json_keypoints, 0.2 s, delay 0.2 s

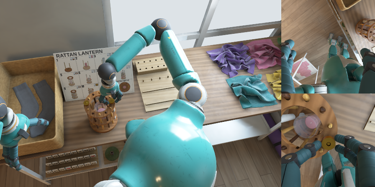R 360 -96 225, 0 0 -100, -40 -92 0, 26, tips 0 -22 145, 12 21 147, -12 21 146. L 327 273 496, 0 -1 -100, 27 -96 1, 126, tips 0 75 145, 12 -74 147, -12 -74 147. Base. Camera -57 245 1162, 30 -42 -85, -78 -63 4
{"right": {"points": [360.8, -97.0, 345.3, 369.6, -75.3, 225.4, 351.4, -117.5, 225.2], "thumb": [0.0, -22.2, 145.5], "index": [11.5, 20.6, 147.0], "middle": [-11.5, 21.2, 146.4]}, "left": {"points": [326.9, 274.2, 616.1, 347.0, 203.1, 496.6, 307.2, 343.7, 495.6], "thumb": [0.0, 75.1, 145.4], "index": [11.5, -74.1, 146.5], "middle": [-11.5, -74.1, 146.5]}, "base": [0.0, 0.0, 0.000]}

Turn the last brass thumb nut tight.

{"right": {"points": [360.7, -97.3, 345.4, 365.2, -85.3, 225.5, 355.4, -108.0, 225.4], "thumb": [0.0, -11.4, 142.8], "index": [11.5, 11.1, 144.8], "middle": [-11.5, 13.6, 145.2]}}
